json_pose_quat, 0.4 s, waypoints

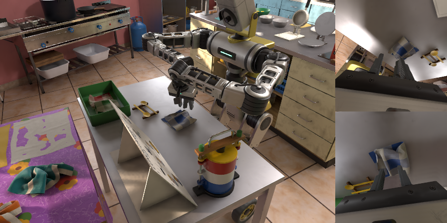R 315 -63 97, 8 0 -100, -1 100 0, 36. L 380 55 174, -30 -18 -94, 50 -86 1, 42. Base. Camera 920 800 757, -43 -71 -56, -84 53 -4
{"right": {"position": [0.315, -0.063, 0.097], "rotation": [0.039, -0.004, 0.999, -0.002], "gripper": 0.036}, "left": {"position": [0.380, 0.055, 0.174], "rotation": [0.051, 0.950, 0.255, -0.172], "gripper": 0.042}, "base": [0.000, 0.000, 0.000]}

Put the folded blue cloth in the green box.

{"right": {"position": [0.324, -0.036, 0.084], "rotation": [0.023, -0.021, 0.999, -0.010]}, "left": {"position": [0.350, 0.104, 0.192], "rotation": [0.094, 0.898, 0.373, -0.212], "gripper": 0.045}}
